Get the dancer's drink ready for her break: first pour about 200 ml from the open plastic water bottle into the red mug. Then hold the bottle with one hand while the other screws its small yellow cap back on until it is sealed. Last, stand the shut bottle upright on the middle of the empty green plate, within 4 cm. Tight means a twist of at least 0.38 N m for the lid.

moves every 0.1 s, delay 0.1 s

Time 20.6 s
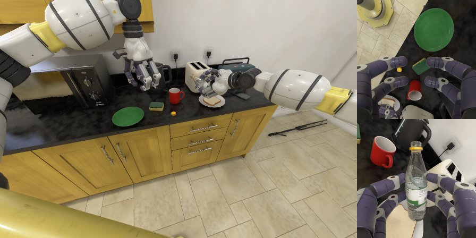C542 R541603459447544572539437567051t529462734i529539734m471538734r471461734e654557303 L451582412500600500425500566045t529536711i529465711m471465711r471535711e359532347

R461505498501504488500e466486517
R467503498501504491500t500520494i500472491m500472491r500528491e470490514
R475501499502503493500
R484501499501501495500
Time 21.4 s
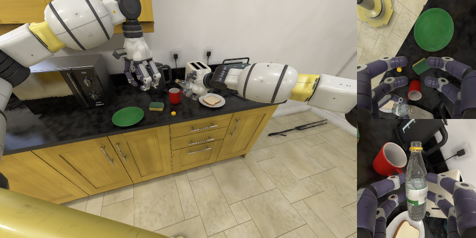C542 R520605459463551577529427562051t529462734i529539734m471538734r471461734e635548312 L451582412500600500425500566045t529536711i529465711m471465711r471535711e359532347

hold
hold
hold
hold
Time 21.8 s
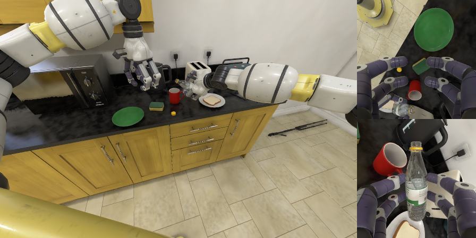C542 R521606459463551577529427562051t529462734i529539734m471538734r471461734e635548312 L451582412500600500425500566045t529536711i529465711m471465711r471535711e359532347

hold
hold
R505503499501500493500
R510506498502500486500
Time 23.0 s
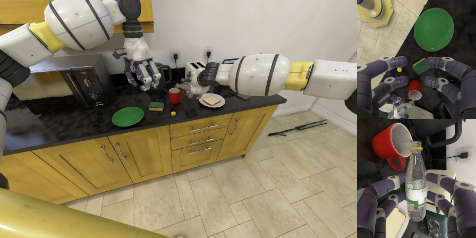C542 R524605459483557581501418558051t529462734i529539734m471538734r471461734e625535314 L451582412500600500425500566045t529536711i529465711m471465711r471535711e359532347

R499494500500500495500
R498494500501500496500
R499495499501501496500
R500496499500501497500
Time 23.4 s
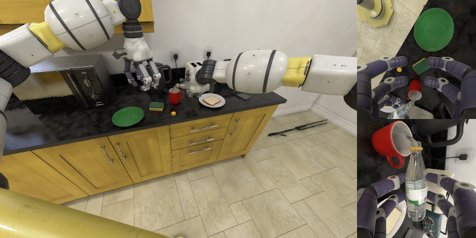C542 R524602459487557581494418557051t529462734i529539734m471538734r471461734e622532314 L451582412500600500425500566045t529536711i529465711m471465711r471535711e359532347

R499496500500500497500
R499497500500500497500
R499498499
R499497499500500499500
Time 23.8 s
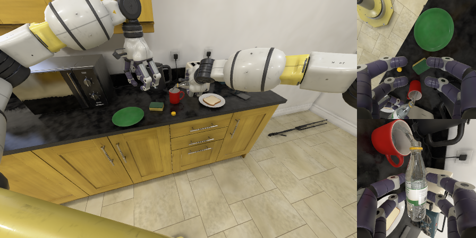C542 R524601459490558581491418557051t529462734i529539734m471538734r471461734e619530314 L451582412500600500425500566045t529536711i529465711m471465711r471535711e359532347

R500498500
hold
hold
hold
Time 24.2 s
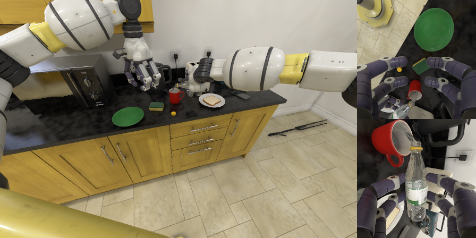C542 R524601459490558581490418557051t529462734i529539734m471538734r471461734e619530314 L451582412500600500425500566045t529536711i529465711m471465711r471535711e359532347

hold
hold
hold
hold
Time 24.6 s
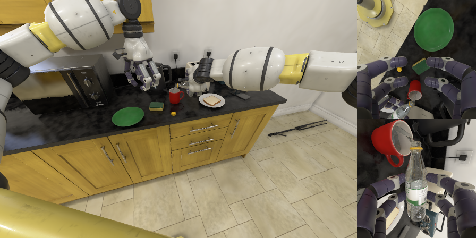C542 R524601459490558581490418557051t529462734i529539734m471538734r471461734e619530314 L451582412500600500425500566045t529536711i529465711m471465711r471535711e359532347

hold
hold
hold
hold
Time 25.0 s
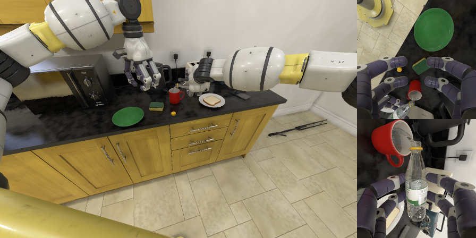C542 R524601459490558581490418557051t529462734i529539734m471538734r471461734e619530314 L451582412500600500425500566045t529536711i529465711m471465711r471535711e359532347

hold
hold
hold
hold
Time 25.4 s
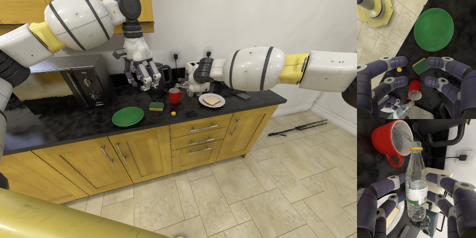C542 R524601459490558581490418557051t529462734i529539734m471538734r471461734e619530314 L451582412500600500425500566045t529536711i529465711m471465711r471535711e359532347

R501502500500500503500
R502506500500500506500e509506499
R503511500499500510500e516512498
R502514500498500514500e522521498
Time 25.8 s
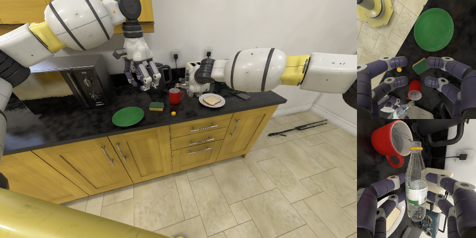C542 R524602459488557581494418557051t529462734i529539734m471538734r471461734e621531314 L451582412500600500425500566045t529536711i529465711m471465711r471535711e359532347

R502515500498499517500e526525497
R501513500498499518500
R501506500498499515500
R500499499499499510500
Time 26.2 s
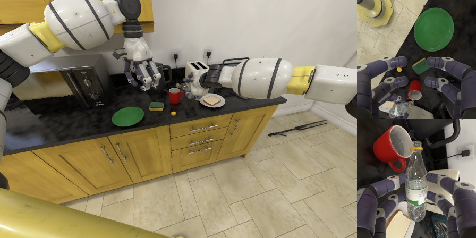C542 R524608459475556579513421560051t529462734i529539734m471538734r471461734e630541313 L451582412500600500425500566045t529536711i529465711m471465711r471535711e359532346

R499496499500500505500
hold
hold
hold
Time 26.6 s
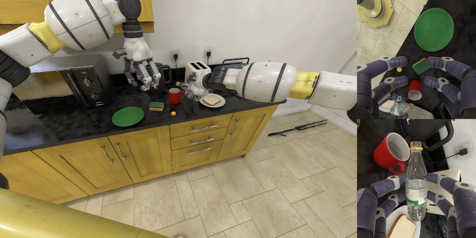C542 R523607459469554578521423561051t529462734i529539734m471538734r471461734e634545312 L451582412500600500425500566045t529536711i529465711m471465711r471535711e359532347

hold
hold
hold
hold
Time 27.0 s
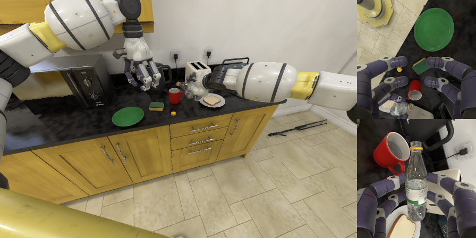C542 R523608459469554579521423561051t529462734i529539734m471538734r471461734e634545312 L451582412500600500425500566045t529536711i529465711m471465711r471535711e359532347

hold
hold
hold
hold
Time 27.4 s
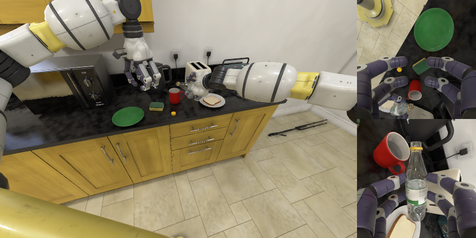C542 R523608459469554579520423561051t529462734i529539734m471538734r471461734e634545312 L451582412500600500425500566045t529536711i529465711m471465711r471535711e359532347

hold
hold
hold
hold
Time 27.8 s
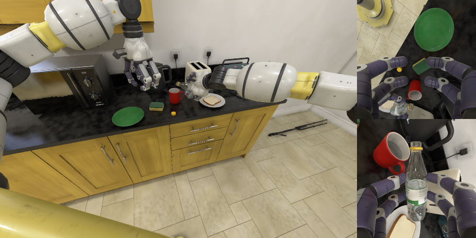C542 R523608459469554579520423561051t529462734i529539734m471538734r471461734e634545312 L451582412500600500425500566045t529536711i529465711m471465711r471535711e359532347

hold
R501498500500500503500
R502496499499500507500
R505495498499499510500
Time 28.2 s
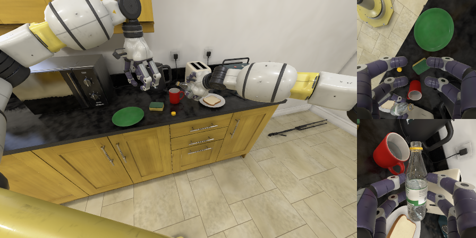C542 R524607459469553578522424561051t529462734i529539734m471538734r471461734e635545312 L451582412500600500425500566045t529536711i529465711m471465711r471535711e359532347

R504494497499499512500
R505495497498500515500e520514492
R504493497498500517500 L501501501
R506493497498499517500 L508504502500498500500e506491500
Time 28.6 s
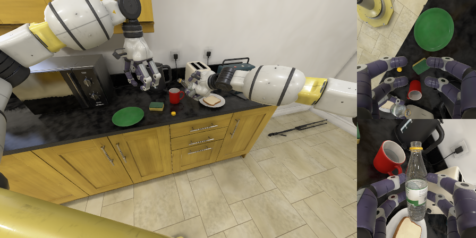C542 R525605458459549577536431563051t529462734i529539734m471538734r471461734e642551309 L451582412500600500425500566045t529536711i529465711m471465711r471535711e359532347

R506494497498499518500 L518509504500497500500e513486501
R507494498498500518500 L526512507500495501500e521491506
R506495497498500518500 L532515508500494500500e526499510
R505496497498499518500 L538519510501493500500
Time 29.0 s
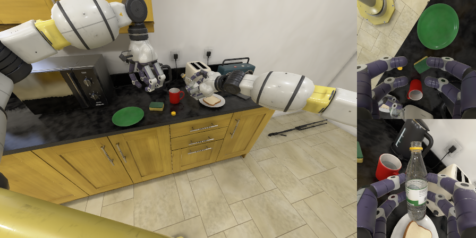C542 R526602456448540575552445565051t529462734i529539734m471538734r471461734e649559306 L458585414500600499422500563045t529536711i529465711m471465711r471535711e364528348

R505498497499499517500 L542521510501492500500
R505498497499500517500 L544522511501492500500
R505499496499500518500 L543525511501492499500
R505499497499500518500 L540529510502492499500
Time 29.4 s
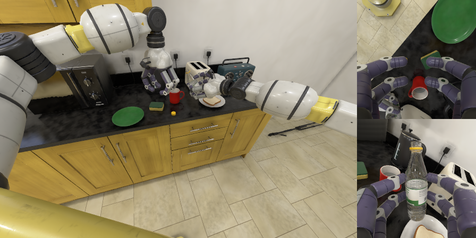C542 R528600455438527574564463567051t529462734i529539734m471538734r471462734e655569302 L475594418499600498415500553045t529536711i529465711m471465711r471535711e381530353

R504501497498500517500 L535533509502492499500
R504501497498500517500 L526538507502493499500
R505501497499500516500 L516540504502494499500
R504501497499500514500 L508538502502496498500
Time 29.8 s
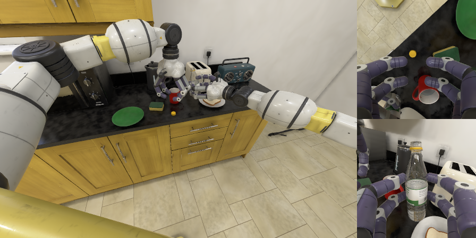C542 R530599454433513574572484568051t529462734i529539734m471538734r471462734e658578299 L490608422499600498409499542045t529536711i529465711m471465711r471535711e394536357

R502500498499500511500 L502532501502497498500
R500500499500500508500 L498523500
R500500499500500505500 L498516499501499499500
L499508500
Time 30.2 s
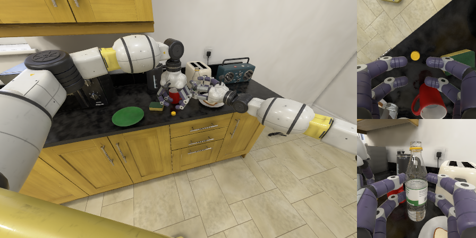C542 R531599453432501573573498568051t529462734i529539734m471538734r471462734e659582298 L493623423499600500407500538045t529536711i529465711m471465711r471535711e394543359

R501500500500500501500 L500503500
R500500500
hold
hold
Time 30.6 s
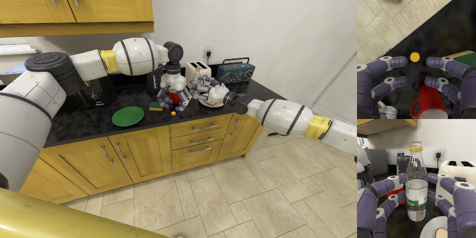C542 R531599453432500573573500568051t529462734i529539734m471538734r471462734e659583298 L492625423500600500407500537045t529536711i529465711m471465711r471535711e393544359

hold
L501502500
L502505501
L503509501
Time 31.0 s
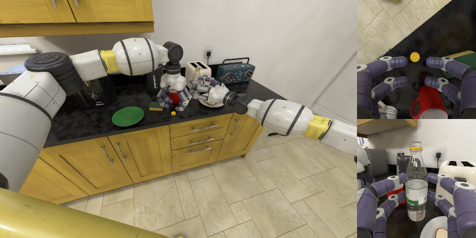C542 R531599453432500573573500568051t529462734i529539734m471538734r471462734e659583298 L493625423500600500407500537045t529536711i529465711m471465711r471535711e393544359

L503510501
L503512501
L502513501
L501513501
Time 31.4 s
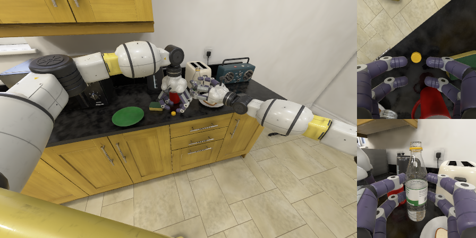C542 R531599453432500573573500568051t529462734i529539734m471538734r471462734e659583298 L494629423500600500407500537045t529536711i529465711m471465711r471535711e395546359

L500511500
L500508500
L500507500
L500506500
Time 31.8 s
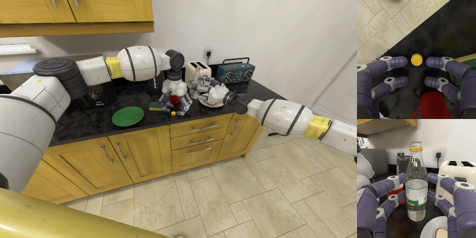C542 R531599453432500573573500568051t529462734i529539734m471538734r471462734e659583298 L494634423500600500407500537045t529536711i529465711m471465711r471535711e395549360

L499505500
L499503500
L500501500
hold
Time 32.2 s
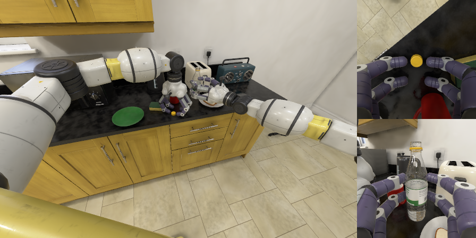C542 R531599453432500573573500568051t529462734i529539734m471538734r471462734e659583298 L494636423500600500407500537045t529536711i529465711m471465711r471535711e395550360

Li500499500
Lt500494500i500505500m500505500r500495500
hold
Li500505500m500505500r500495500
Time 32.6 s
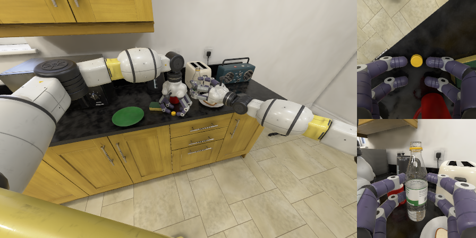C542 R531599453432500573573500568051t529462734i529539734m471538734r471462734e659583298 L494636423500600500407500537043t529534710i529466711m471466711r471534711e395550360

L500501500t500498500i500505500m500505500r500495500
Lt500498500i500505500m500505500r500495500
Lt500497500i500505500m500505500r500495500
Lt500497500i500505500m500505500r500495500
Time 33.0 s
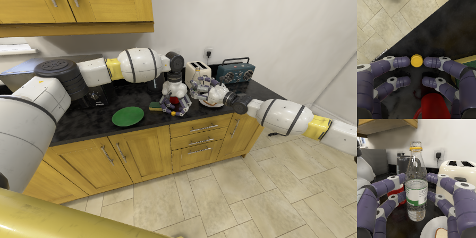C542 R531599453432500573573500568051t529462734i529539734m471538734r471462734e659583298 L494636423500600500407500537031t529529710i529473710m471473710r471527710e395550360

Lt500501500i500499500m500505500r500495500
Lt500502500i500499500m500505500r500495500
Lm500505500r500495500
Lm500505500r500495500
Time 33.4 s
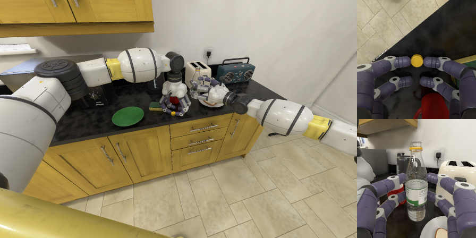C542 R531599453432500573573500568051t529462734i529539734m471538734r471462734e659583298 L494636423500600500407500537030t529529710i529473710m471479710r471521710e395550360

Lm500505500r500495500
Lm500505500r500495500
Lm500505500r500495500
Lm500505500r500495500
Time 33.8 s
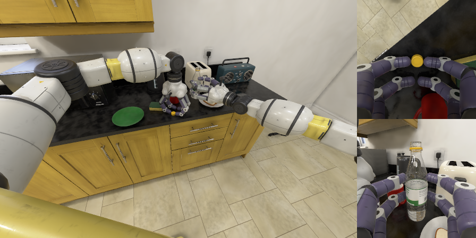C542 R531599453432500573573500568051t529462734i529539734m471538734r471462734e659583298 L494636423500600500407500537030t529530710i529473710m471485710r471515710e395550360

Lm500505500r500495500
Lt500495499i500503499m500501499r500499499
Lt500492498i500507497m500505497r500495497
Lt500491497i500510496m500507495r500493495
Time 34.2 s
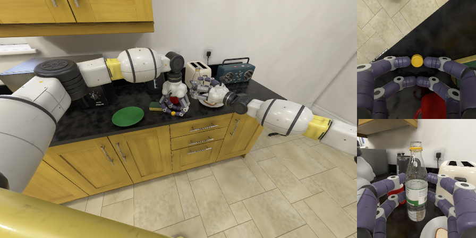C542 R531599453432500573573500568051t529462734i529539734m471538734r471462734e659583298 L494636423500600500407500537029t529529710i529474710m471489711r471511711e395550360

Lt500493498m500507496r500493496
Lm500507497
Lr500493497
hold
